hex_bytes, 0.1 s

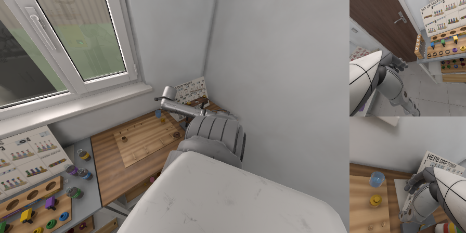R -42 586 692, 0 100 0, 3 0 100, 53, tips 13 16 134, 26 85 135, 7 86 135, -11 43 71. L -571 402 -388, 0 100 0, 91 0 -41, 104, tips 9 10 133, 25 -112 135, 6 -113 135, -11 -113 131. Base. Head -66 44. Camera 774, 0 70 72, 100 0 0

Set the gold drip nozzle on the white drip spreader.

89C8268E47F67FC8427D1800800800800800800800800800800800800800800800800800800000800800800800800800800800800800800800800800800800800
